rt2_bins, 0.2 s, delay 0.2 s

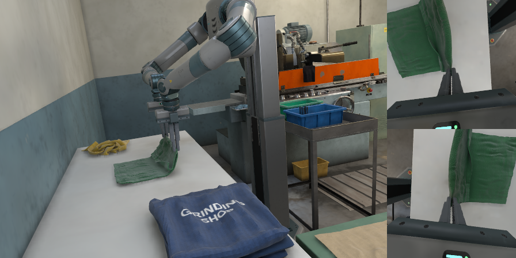R 451 93 933, 1 10 -99, 100 0 1, 6. L 443 346 933, 0 -11 -99, -100 1 -1, 4. Base. Camera 612 1535 1287, -20 -95 -23, -97 23 -11

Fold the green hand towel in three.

0 128 128 144 128 128 128 241 130 128 144 128 128 128 252 128 128 128
